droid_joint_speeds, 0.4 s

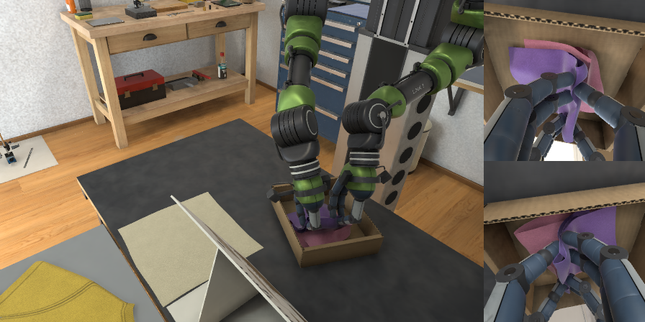R joints -50 33 34 31 -43 144, 401 245 54, -22 -5 -97, -30 -95 12, 0, tips 0 -9 147, 12 6 148, -12 7 148. L joints 3 -27 104 -32 -60 -94, 327 259 53, 15 -17 -97, 30 95 -12, 0, tips 0 20 143, 12 2 144, -12 5 145. Torso joints 820. Base. Camera 826 645 617, -43 -70 -58, -86 51 1

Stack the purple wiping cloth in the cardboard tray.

[0.00, 0.09, -0.21, 0.13, 0.11, -0.14, 1.00, 0.000, 0.000, 0.000, 0.000, 0.000, 0.000, 0.000, 0.000, 0.000, 0.03, 0.01, -0.04, -0.03, 0.05, 0.00, 1.00, 0.000, 0.000, 0.000, 0.000, 0.000, 0.000, 0.000, 0.000, 0.000, 0.000, 0.000, 0.000, 0.000]
